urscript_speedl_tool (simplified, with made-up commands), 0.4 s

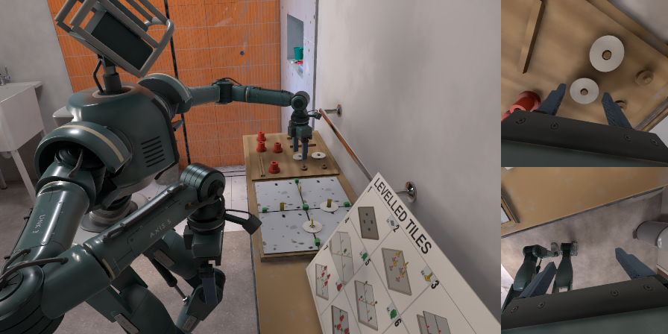R -98 506 520, -1 100 0, 1 0 -100, 110. L 163 597 1249, 1 100 0, 31 0 -95, 68. Base. Camera 635, -2 46 89, 100 5 0

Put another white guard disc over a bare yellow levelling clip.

right: speedl(in_tool([0.000, 0.000, 0.000, 0.00, 0.00, 0.00]), a=5)
right: rq_move(0)
left: speedl(in_tool([0.001, 0.000, 0.012, 0.00, 0.00, 0.00]), a=5)
left: rq_move(98)
set_base([0.000, 0.000, 0.000])
